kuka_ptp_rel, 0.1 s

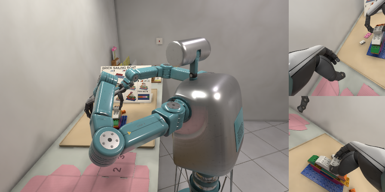R joints 107 7 -85 85 77 -58 51, 530 134 126, -14 23 -96, 81 59 2, 27, tips 15 26 124, 21 68 125, 4 68 125. L joints 110 83 -65 131 82 -93 54, 433 350 200, 0 0 -100, -99 -13 0, 40, tips 15 -19 125, 21 -74 126, 4 -75 126. Torso joints 215. Base. Camera -200 807 617, 55 -73 -40, -81 -59 -5

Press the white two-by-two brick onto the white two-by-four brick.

R: PTP_REL {A1 -0.10, A2 0.01, A3 -0.03, A4 -0.09, A5 -0.03, A6 0.07, A7 -0.10}
R: GRIP(11.7)
R: SET_thumb({thumb_x 1.0, thumb_y 1.8, thumb_z -0.9})
R: SET_index({index_x -0.8, index_y -1.7, index_z -0.8})
L: GRIP(40.2)
